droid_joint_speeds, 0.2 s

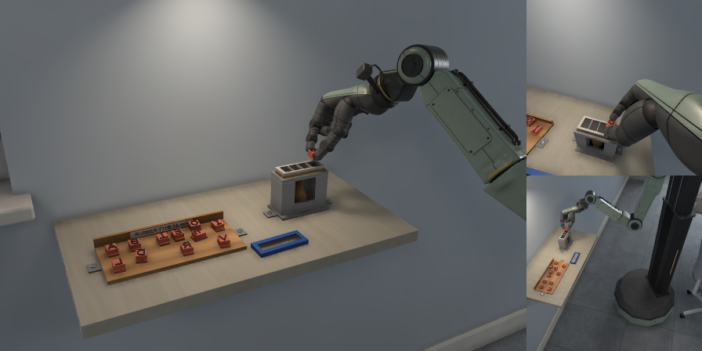R joints 23 8 117 12 -78 26, 627 -142 133, 33 34 -88, 79 -61 6, 6, tips 21 38 149, 21 73 151, 8 53 81, -13 50 72. Torso joints 715. Base. Camera 252 764 511, 44 -80 -41, -87 -49 1

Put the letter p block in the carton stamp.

[0.02, -0.01, -0.05, 0.04, 0.05, -0.08, 1.00, -0.005, 0.000, -0.001, 0.000, 0.000, 0.000, 0.000, 0.000, 0.000, 0.000, 0.000, 0.000, 0.000, 0.000, 0.000, 0.00]
